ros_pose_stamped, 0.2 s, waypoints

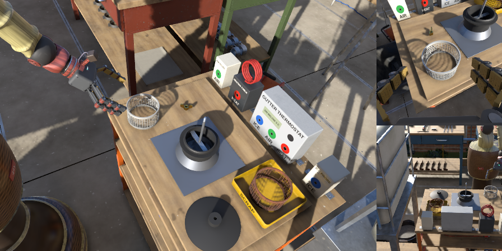R 542 186 885, 76 -10 -65, -13 -99 0, 132. Camera 527 -495 1580, 22 59 -78, 97 -24 10
pose: {position: {x: 0.5418, y: 0.1861, z: 0.8848}, orientation: {x: 0.905, y: -0.060, z: 0.420, w: 0.029}}
gripper: {position: 0.1320}

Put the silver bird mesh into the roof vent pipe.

pose: {position: {x: 0.5588, y: 0.1800, z: 0.8648}, orientation: {x: 0.905, y: -0.060, z: 0.419, w: 0.029}}
